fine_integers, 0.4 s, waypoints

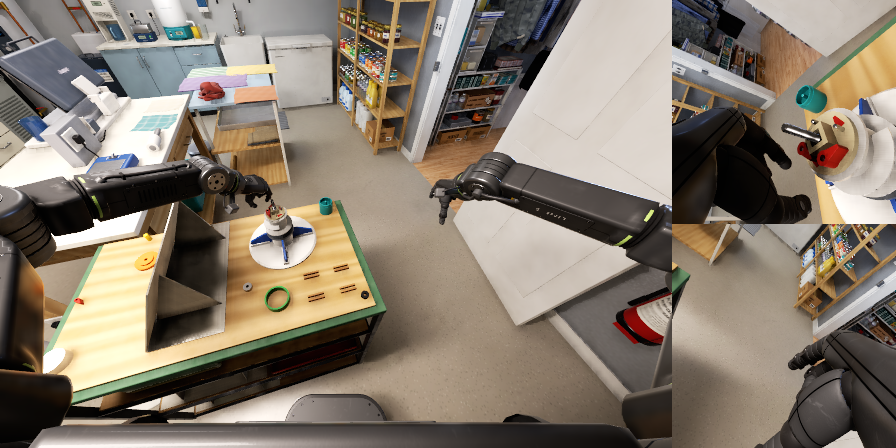R 575 -279 232, 0 0 -100, 100 0 0, 61, tips 13 -11 103, 12 89 104, 6 37 62, -8 34 56, -18 32 50. L 636 229 196, 24 15 -96, -63 78 -3, 16, tips 13 -19 104, 13 -59 105, 5 -36 62, -8 -33 55, -18 -33 50. Base. Head 0 49. Camera 133 0 668, 66 0 -75, 0 -100 0
57521,-27895,23209,22221,22205,-42,6123,1289,-1081,10316,1222,8919,10366,557,3687,6234,-813,3360,5560,-1796,3237,4956,63617,22895,19622,-9591,26972,921,1558,1306,-1944,10435,1305,-5895,10533,506,-3628,6214,-787,-3338,5544,-1818,-3280,4976,0,0,0,-17,8484

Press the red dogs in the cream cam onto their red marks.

57520,-27907,23207,22220,22202,-43,6126,1298,-1089,10333,1223,8926,10397,559,3687,6243,-817,3405,5529,-1766,3239,4906,63568,22896,21350,-9598,26976,924,1601,1291,-1956,10434,1296,-5874,10531,476,-3668,6197,-786,-3340,5555,-1810,-3279,4982,1,8,0,0,8484
